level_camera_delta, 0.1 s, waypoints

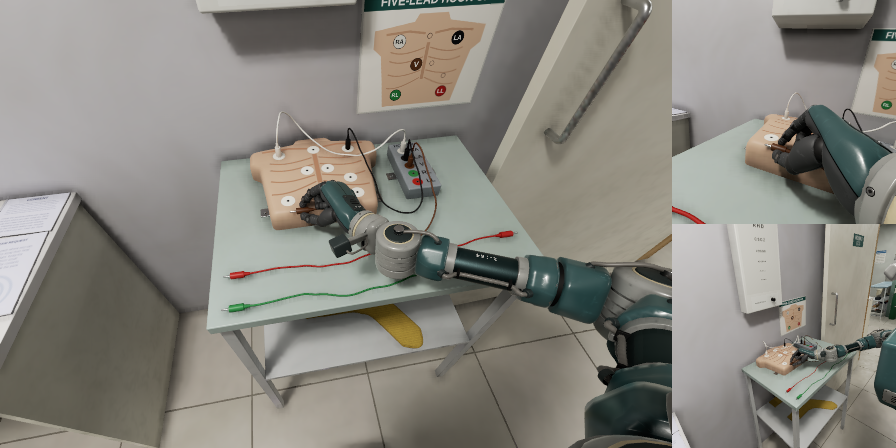R -63 471 433, -69 64 33, -14 -57 81, 2, tips 17 34 124, 16 57 126, 7 44 67, -10 41 60, -22 41 54. Base. Head -10 50. Camera 529, 0 77 64, 100 0 0

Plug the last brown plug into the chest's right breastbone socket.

R500505503499500500498t500504499i500497499m500500500r500500500l500500500 B500500500 E502499
